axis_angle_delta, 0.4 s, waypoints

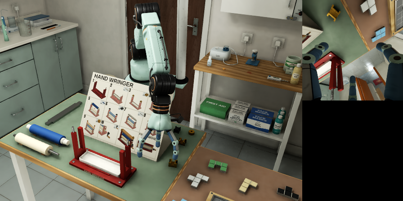R 526 386 134, 29 11 -95, 85 43 31, 128, tips 0 -72 147, 62 36 147, -62 36 147. Base. Camera 1256 749 816, -76 -41 -50, -48 88 1

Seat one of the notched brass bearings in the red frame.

position: -2.8 3.7 -5.6; rotation: -0.11 0.65 -0.76 11.2; thumb: 0.0 0.0 0.0; index: 0.0 0.0 0.0; middle: 0.0 0.0 0.0
